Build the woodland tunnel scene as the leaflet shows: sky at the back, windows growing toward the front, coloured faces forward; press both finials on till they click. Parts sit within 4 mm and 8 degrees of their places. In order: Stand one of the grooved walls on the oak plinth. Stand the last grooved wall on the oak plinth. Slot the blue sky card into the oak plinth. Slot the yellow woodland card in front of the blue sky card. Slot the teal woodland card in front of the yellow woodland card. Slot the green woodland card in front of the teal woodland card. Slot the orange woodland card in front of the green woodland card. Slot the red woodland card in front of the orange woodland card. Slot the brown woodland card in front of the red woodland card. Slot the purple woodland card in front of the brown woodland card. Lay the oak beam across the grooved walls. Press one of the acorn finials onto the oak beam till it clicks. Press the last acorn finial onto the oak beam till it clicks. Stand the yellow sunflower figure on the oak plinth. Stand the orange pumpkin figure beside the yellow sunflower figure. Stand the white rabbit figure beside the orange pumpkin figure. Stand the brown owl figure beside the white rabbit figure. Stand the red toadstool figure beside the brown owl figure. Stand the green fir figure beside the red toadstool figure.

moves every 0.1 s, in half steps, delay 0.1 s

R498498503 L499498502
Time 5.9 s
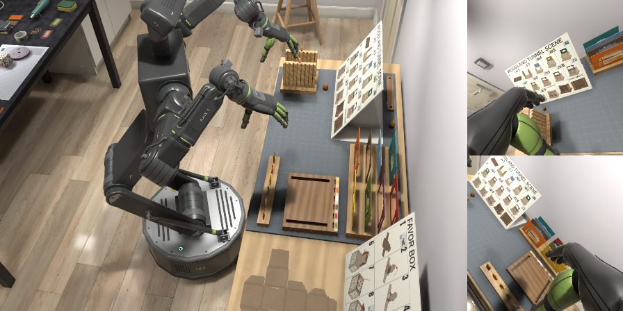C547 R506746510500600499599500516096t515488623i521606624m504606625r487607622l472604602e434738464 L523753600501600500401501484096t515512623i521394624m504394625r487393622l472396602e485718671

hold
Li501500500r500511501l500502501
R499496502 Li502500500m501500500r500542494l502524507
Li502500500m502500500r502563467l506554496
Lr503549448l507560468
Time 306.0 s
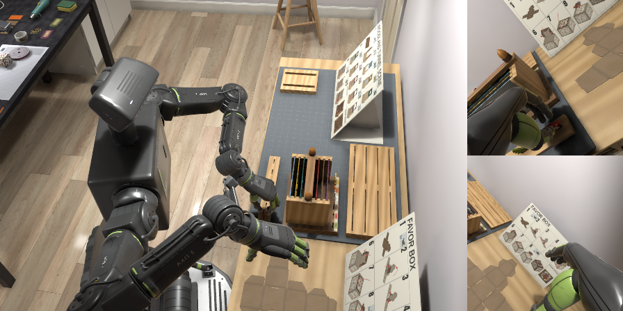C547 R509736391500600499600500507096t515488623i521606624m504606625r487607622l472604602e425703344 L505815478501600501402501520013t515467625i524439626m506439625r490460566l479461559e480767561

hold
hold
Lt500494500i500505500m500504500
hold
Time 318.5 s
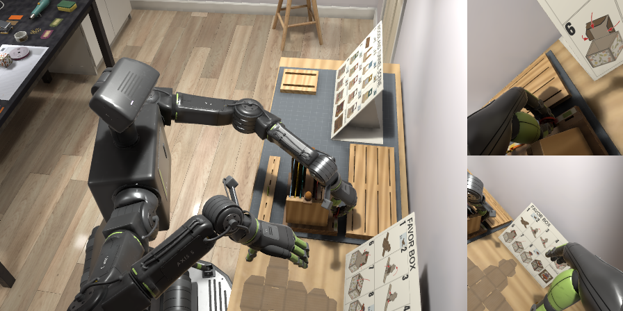C547 R509736391500600499600500507096t515488623i521606624m504606625r487607622l472604602e425703344 L562814475478597512403477507000t515459624i524446626m506445625r490459561l478460555e494753525

hold
L499500502497492498500
L500500503494486495500
L498498503495490496500
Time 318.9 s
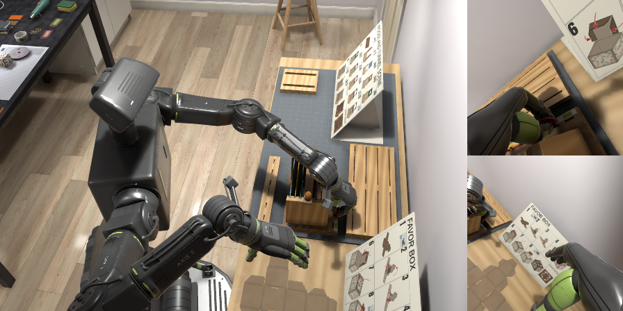C547 R509736391500600499600500507096t515488623i521606624m504606625r487607622l472604602e425703344 L563814475480598509402479501000t515458624i524446626m506445625r490459561l478460555e494753526

hold
L497502500t502496499i499504498
L499506502
L497506500
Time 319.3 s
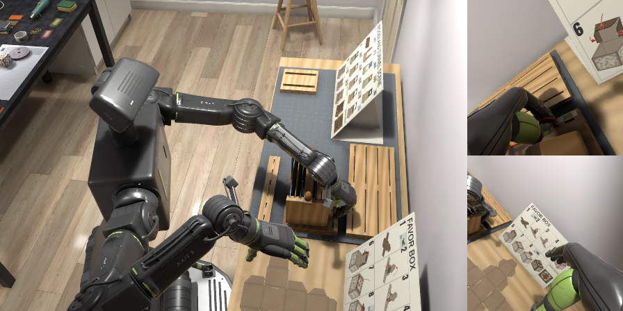C547 R509736391500600499600500507096t515488623i521606624m504606625r487607622l472604602e425703344 L563815475480598508402479501000t515459624i524446625m506446625r490459561l478460555e494754526

L496504502
hold
hold
hold
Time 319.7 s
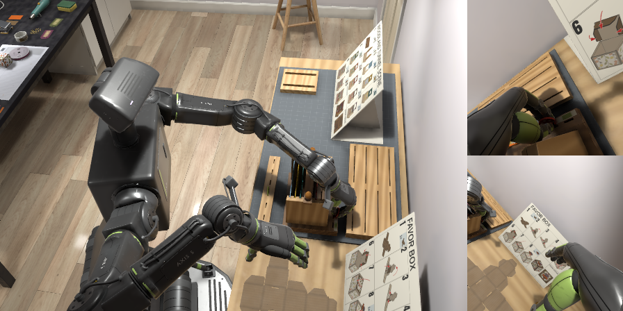C547 R509736391500600499600500507096t515488623i521606624m504606625r487607622l472604602e425703344 L562815475480598508402480501000t515459624i524447625m506446625r490459561l478460555e494754526

L497502500
L498502499503500500500
L497502498
L497500498504500501500
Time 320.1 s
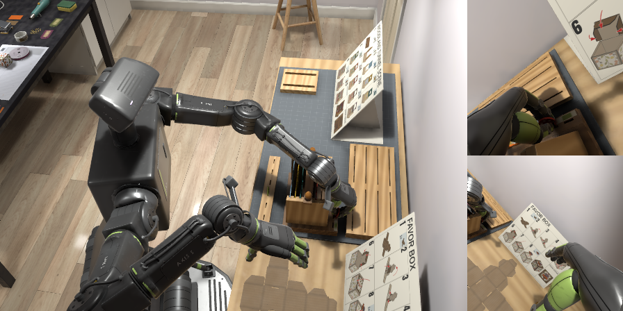C547 R509736391500600499600500507096t515488623i521606624m504606625r487607622l472604602e425703344 L562815474480597510402480501000t515459624i524447625m506446625r490459561l478460555e494754525

L497500498504500501500
L497500498503502500500
L497500498
L496500499500500500500
